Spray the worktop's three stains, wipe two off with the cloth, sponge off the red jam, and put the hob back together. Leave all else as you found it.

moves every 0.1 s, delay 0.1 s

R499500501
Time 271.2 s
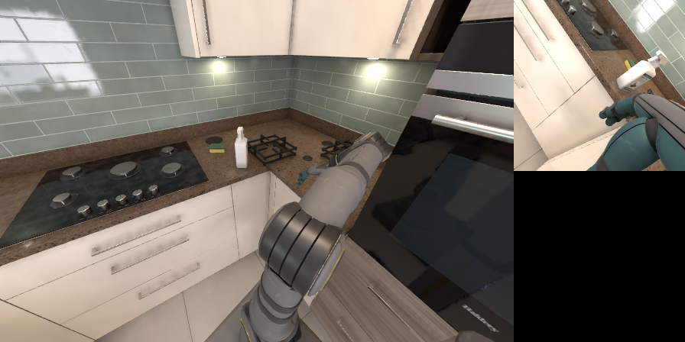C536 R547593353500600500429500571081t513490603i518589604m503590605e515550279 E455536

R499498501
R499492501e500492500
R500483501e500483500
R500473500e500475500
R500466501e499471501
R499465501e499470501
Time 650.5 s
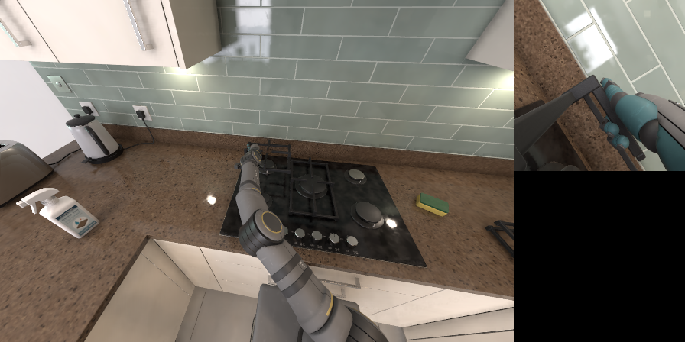C543 R501633420521586547499453588000t550585563i518542567m504539566e504594297 E510543

R505532503
R502529500
R501526498
R500521498500500501500
R499516498500500505500
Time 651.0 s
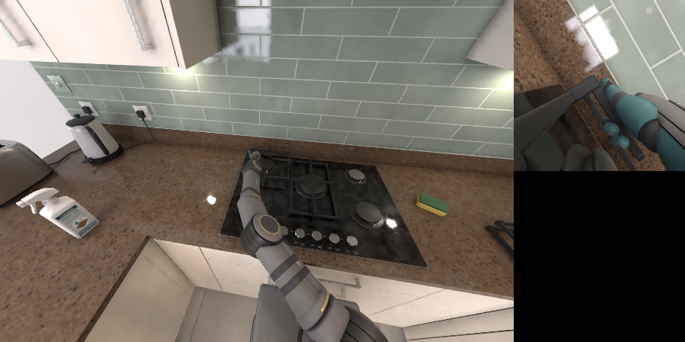C544 R502645421521586546499453588000t550585563i518542567m504539566e504602299 E510543

R498511498501500511500
R497507499501500516500
R497503498501500514500
hold
hold
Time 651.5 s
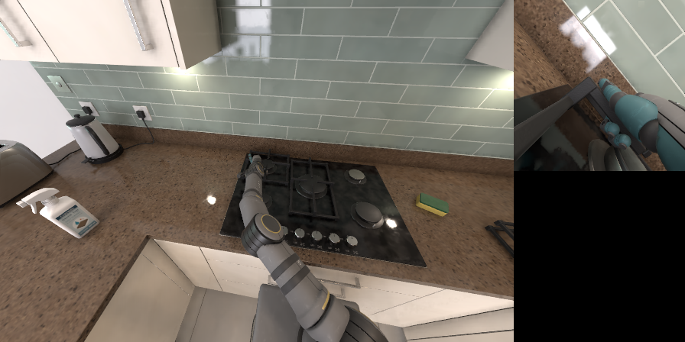C543 R501651421507588548507452587000t553582566i518542566m504540564e505603300 E510543

R500497499
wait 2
R501499500500500502500i500500499
Ri500503505m500503507
Ri500509512m500511518
R501498499i501518517m500519523
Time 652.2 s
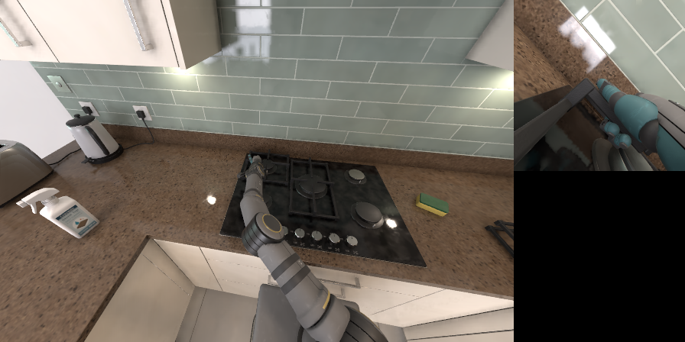C543 R500651422505588548508452587000t554581566i518542567m504541565e505603300 E510543

R501499499500500500500i501515513m500518517
Ri500512508m500513509
Ri500507503m500509504
Ri500503501m500505502
hold
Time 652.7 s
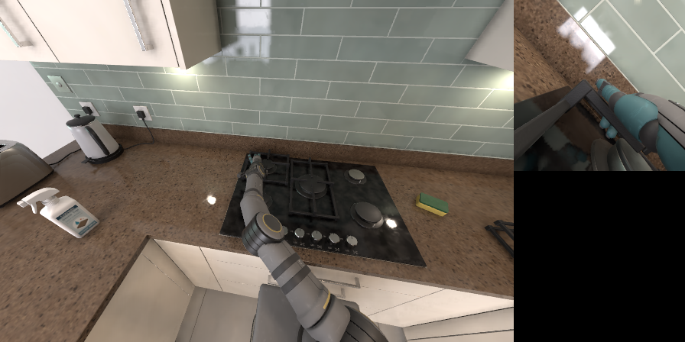C543 R500650422505588548508452587000t554581567i519562586m504563590e505602300 E510543

hold
R501499500
R501493500
R501487500
R501477500
R501470499
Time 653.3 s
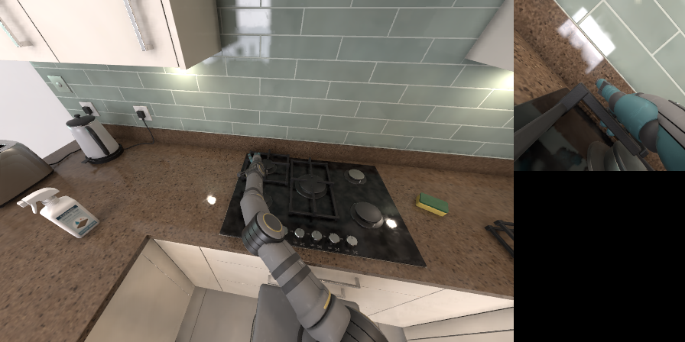C543 R500649422505588548508452587000t554581567i519562586m504565591e505601300 E510543

R501466500
R501468499
R501476500
hold
hold
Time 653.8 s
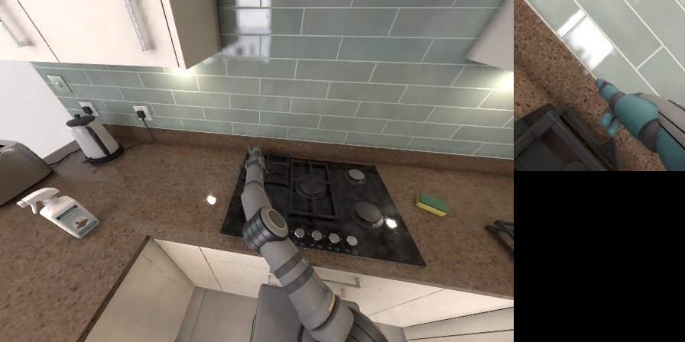C543 R500638422505588548508452587000t554581567i519562586m504565591e506595299 E510543

hold
hold
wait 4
R500500501
hold
hold
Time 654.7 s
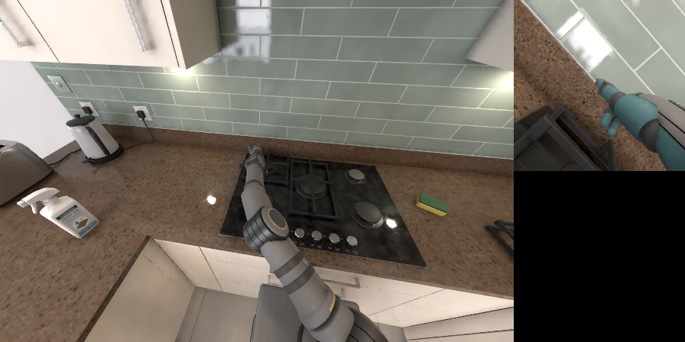C543 R500637422505588548508452587000t554581567i519562586m504565591e507594299 E510543

R501499500
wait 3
E494500
E475500
E446500
E413500
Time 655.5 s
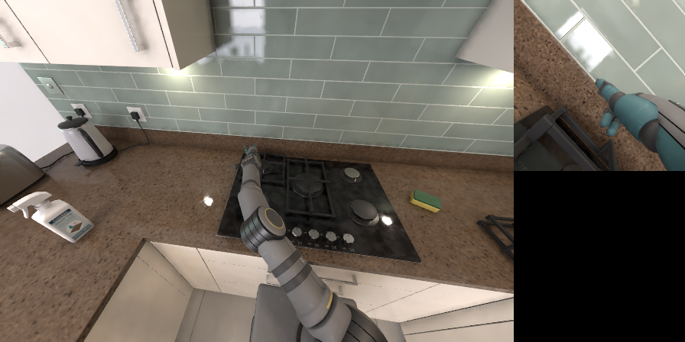C543 R491637422503588548504452587000t554581567i519562586m504565591e503595300 E507543

E382500
E358500
E342500
E336500
E340500
